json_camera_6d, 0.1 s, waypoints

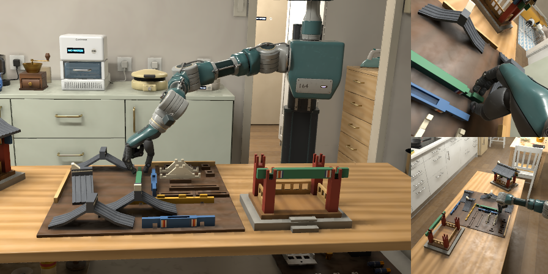R -201 97 1393, -2 97 24, -99 1 -11, 19, tips 15 30 125, 24 63 125, 7 64 126, -10 41 62, -22 40 56. Base. Camera 480, 3 -97 -25
{"arm": {"position": [-0.201, 0.097, 1.393], "rotation": [0.110, 0.244, -0.964, -0.994, 0.011, -0.110], "gripper": 0.019, "thumb": [0.015, 0.030, 0.125], "index": [0.024, 0.063, 0.125], "middle": [0.007, 0.064, 0.126], "ring": [-0.010, 0.041, 0.062], "little": [-0.022, 0.040, 0.056]}, "base": [0.000, 0.000, 0.000]}

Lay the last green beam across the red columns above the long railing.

{"arm": {"position": [-0.190, 0.061, 1.374], "rotation": [0.110, 0.244, -0.964, -0.994, 0.011, -0.110], "gripper": 0.020, "thumb": [0.015, 0.029, 0.125], "index": [0.024, 0.064, 0.125], "middle": [0.007, 0.065, 0.126], "ring": [-0.010, 0.041, 0.065], "little": [-0.022, 0.040, 0.058]}, "base": [0.000, 0.000, 0.000]}
